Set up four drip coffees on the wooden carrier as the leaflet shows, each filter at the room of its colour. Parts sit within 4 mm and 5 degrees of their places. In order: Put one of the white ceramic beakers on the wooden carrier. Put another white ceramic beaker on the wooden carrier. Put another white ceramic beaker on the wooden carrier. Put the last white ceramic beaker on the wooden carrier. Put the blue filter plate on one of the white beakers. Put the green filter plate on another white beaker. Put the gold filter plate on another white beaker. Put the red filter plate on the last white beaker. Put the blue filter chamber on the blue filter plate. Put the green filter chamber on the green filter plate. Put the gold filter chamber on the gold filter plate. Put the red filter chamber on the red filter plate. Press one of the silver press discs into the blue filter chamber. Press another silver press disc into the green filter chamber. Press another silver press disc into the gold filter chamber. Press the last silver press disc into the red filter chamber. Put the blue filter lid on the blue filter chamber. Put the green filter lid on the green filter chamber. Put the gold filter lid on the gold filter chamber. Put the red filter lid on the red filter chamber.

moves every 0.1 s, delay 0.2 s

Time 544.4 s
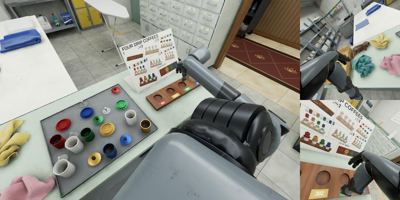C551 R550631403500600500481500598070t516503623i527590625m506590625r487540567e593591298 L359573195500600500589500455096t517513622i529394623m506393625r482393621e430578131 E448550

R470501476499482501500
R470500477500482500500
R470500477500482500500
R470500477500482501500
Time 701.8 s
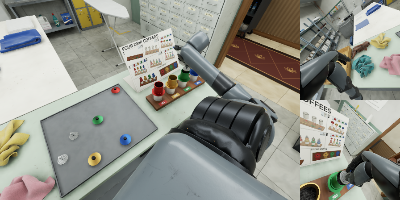C551 R560617414501600504528496596004t517537623i524557625m506557624r487542557e589590307 L359573195500600500589500455096t517513622i529394623m506393625r482393621e430579132 E448550

hold
R499504501
R498507501
R499507500
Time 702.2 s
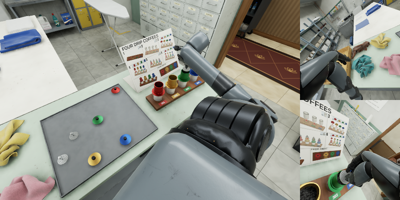C551 R560617413501600504528496596004t517536623i524557624m506556624r486543557e589590307 L359573195500600500589500455096t517513622i529394623m506393625r482393621e430579132 E448550

R499507500
R500509500e501499499
R500511500
R500513500
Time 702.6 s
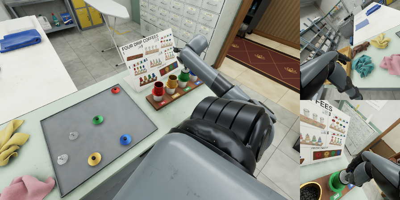C551 R559620414501600504528496596004t517536623i524557624m506556624r486543557e588591306 L359573195500600500589500455096t517513622i529394623m506393625r482393621e430579131 E448550

R500514500
R500512500
R500508500
R500505500
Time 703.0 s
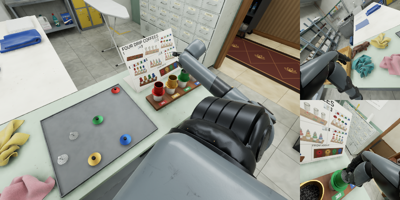C551 R559626414501600504528496596004t517536623i524557624m506556624r486543557e588592306 L359573195500600500589500455096t517513622i529394623m506393625r482393621e430579132 E448550

hold
Rt501510497m500497499
hold
hold
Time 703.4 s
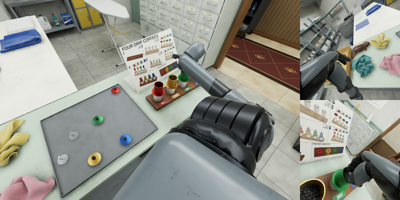C551 R559628414501600504528496596004t517536623i524557624m506556624r486543557e588593305 L359573195500600500589500455096t517513622i529394623m506393625r482393621e430579132 E448550

R500500500t500505498i500497499m500498499
R500499500t501500500i500499500m500500499
R500498500t500499500i500501500m500501500
R500496500t500499500i500502500m500502500
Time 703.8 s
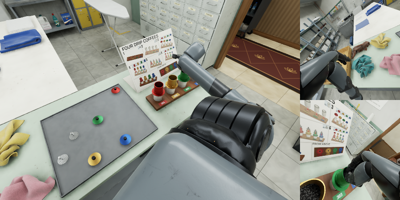C551 R559628414501600504528496596004t517536623i524557624m506556624r486543557e588593305 L359573195500600500589500455096t517513622i529394623m506393625r482393621e430579132 E448550

Rt500498500i500502500m500502500
hold
Ri500501500m500501500
hold
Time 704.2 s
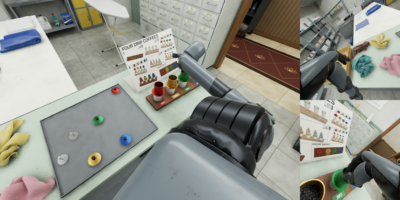C551 R559627414501600504528496596008t517534623i525559624m506558624r486543557e588593305 L359573195500600500589500455096t517513622i529394623m506393625r482393621e430579131 E448550

R500499500
R500494500
R500488499t500497500i500502500m500503500r500499502
R496482497t500494500i501506500m500507500r500499505
R490478494499499500500r500498506
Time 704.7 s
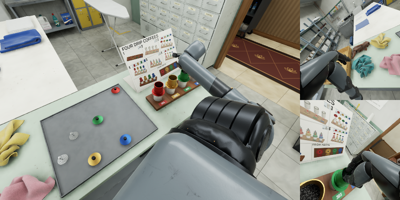C551 R559626414501600504528496596010t517533623i525560624m506559624r486543557e588592305 L359573195500600500589500455096t517513622i529394623m506393625r482393621e430579131 E448550

R479481488500496500500r500498506
R468487481500494499500i500502500r500499505e503498499
R460493476500493499500e502499498
R456496474500491500500r500500502e499502498
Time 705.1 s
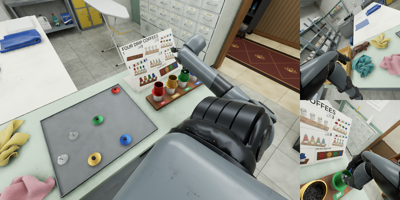C551 R554618411500600504525496597022t517528623i525566624m506566624r487541563e589591306 L359573195500600500589500455096t517513622i529394623m506393625r482393621e430579131 E448550

R455500474499490501500e498504499
R455502474499489501500e497503501
R455503474500488500500e497503502
R455503473500488500500e496502503
